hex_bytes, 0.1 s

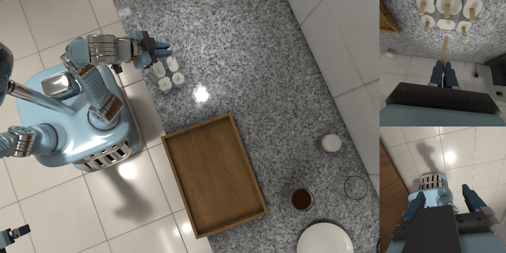R -608 1070 -263, 0 100 0, -93 0 -38, 94. L -68 885 327, 66 71 26, -33 -4 94, 10. Camera 2004, 0 99 11, 100 0 0

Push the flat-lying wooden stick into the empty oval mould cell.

80280580280080080000084B7FF83A7FB7F27EFFFF
